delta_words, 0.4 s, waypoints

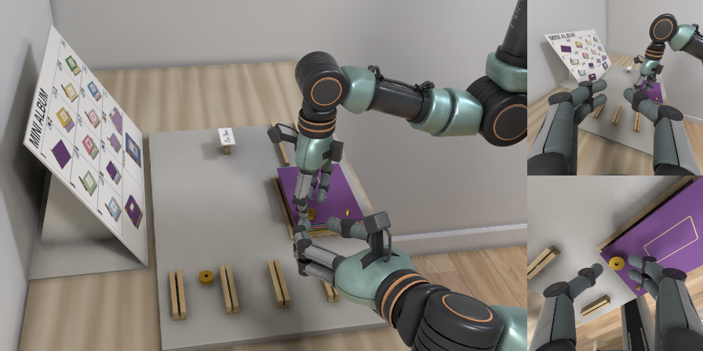R 100 675 853, 0 100 0, 41 0 91, 36, tips 0 -26 145, 12 26 147, -12 27 147. L 87 509 587, -45 20 87, 89 0 46, 23, tips 0 21 145, 12 -20 146, -12 -19 146. Base. Camera 1554, 2 59 81, 100 -3 0

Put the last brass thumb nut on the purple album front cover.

R left 28 up 17 near 18 tipnear 1 ccw 34 tipright 1 close 1t500500500i500499500m500499500 L right 0 open 1t500500500i500500500m500500500 B500500500
